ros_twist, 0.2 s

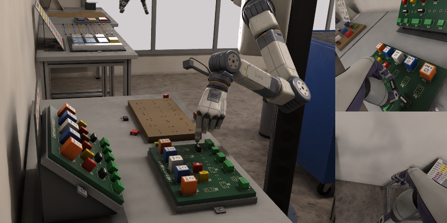R 614 -64 327, 0 0 -100, 100 0 0, 96, tips 15 -12 123, 21 106 124, 4 106 125, -13 107 122, -28 104 102. L 226 732 89, 18 -1 -98, -4 -100 1, 10, tips 15 -30 124, 15 -66 125, 6 -45 63, -10 -42 57, -22 -42 51. Base. Camera 149 1815 554, 14 -93 -35, -99 -17 4

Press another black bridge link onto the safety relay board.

right_twist: {linear: {x: 0.000, y: 0.000, z: 0.000}, angular: {x: 0.00, y: 0.00, z: 0.00}}
right_gripper: {position: 0.096}
right_thumb: {thumb_x: 0.000, thumb_y: 0.000, thumb_z: 0.000}
right_index: {index_x: 0.000, index_y: 0.000, index_z: 0.000}
right_middle: {middle_x: 0.000, middle_y: 0.000, middle_z: 0.000}
right_ring: {ring_x: 0.000, ring_y: 0.000, ring_z: 0.000}
right_little: {little_x: 0.000, little_y: 0.000, little_z: 0.000}
left_twist: {linear: {x: -0.114, y: 0.178, z: -0.024}, angular: {x: 0.00, y: 0.00, z: 1.06}}
left_gripper: {position: 0.000}
left_thumb: {thumb_x: 0.000, thumb_y: 0.000, thumb_z: 0.000}
left_index: {index_x: 0.000, index_y: 0.000, index_z: 0.000}
left_middle: {middle_x: 0.000, middle_y: 0.000, middle_z: 0.000}
left_ring: {ring_x: -0.001, ring_y: -0.005, ring_z: -0.005}
left_little: {little_x: 0.000, little_y: 0.000, little_z: 0.000}
cmd_vel: {linear: {x: 0.000, y: 0.000}, angular: {z: 0.00}}
